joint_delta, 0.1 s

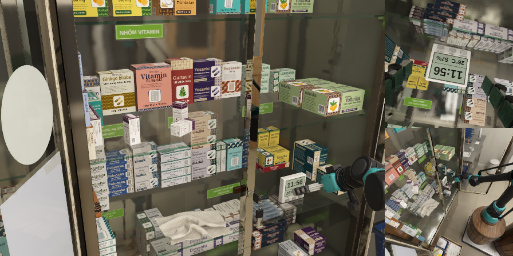R joints 23 -2 131 29 42 -36, 773 -194 79, 81 0 -58, 0 100 0, 116. Camera -4 597 654, 85 -40 -33, -43 -90 0

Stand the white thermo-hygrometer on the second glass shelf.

R488537513493497510500
